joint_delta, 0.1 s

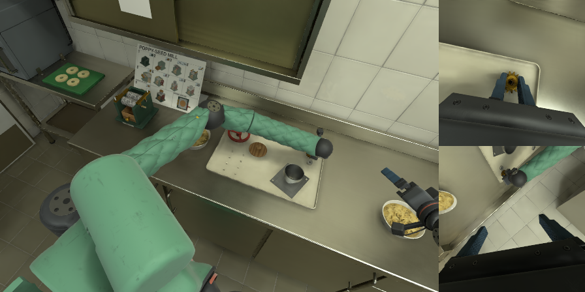R joints 101 100 -79 131 -88 49 -133, 603 -493 414, 80 34 -50, -6 87 49, 110. L joints 88 -5 -106 64 -121 69 88, 939 -271 33, 57 7 -82, 13 -99 0, 24. Torso joints 665. Base. Camera 35 -197 999, 55 28 -79, 51 -86 5

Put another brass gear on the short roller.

R500501499500499499500500 L504502499504502499504476 T501 B500500500
